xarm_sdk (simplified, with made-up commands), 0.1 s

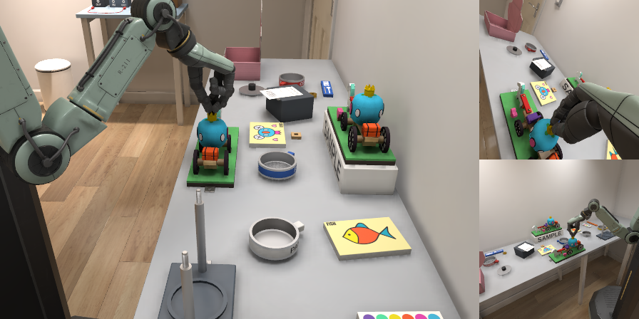R 148 473 167, 0 3 -100, 35 94 3, 0, tips 19 49 148, 30 59 148, 8 61 148, -13 49 71. Base. Camera 802 -231 558, -55 68 -49, 78 63 0
arm.set_servo_cartesian([148.1, 472.6, 167.0, 178.3, -0.6, 159.6])
arm.set_gripper_position(0)
arm.move_thumb(18.6, 49.0, 148.0)
arm.move_index(30.0, 58.9, 148.5)
arm.move_middle(7.6, 60.7, 148.0)
arm.move_ring(-13.3, 49.5, 71.3)
base.move(0.0, 0.0, 0.0)

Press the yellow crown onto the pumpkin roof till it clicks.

arm.set_servo_cartesian([147.9, 469.2, 154.9, 180.0, 0.2, 159.6])
arm.move_thumb(23.6, 83.0, 132.0)
arm.move_index(27.0, 45.9, 142.5)
arm.move_middle(6.6, 47.7, 141.0)
arm.move_ring(-13.3, 50.5, 70.3)
base.move(-0.1, 0.0, 0.0)
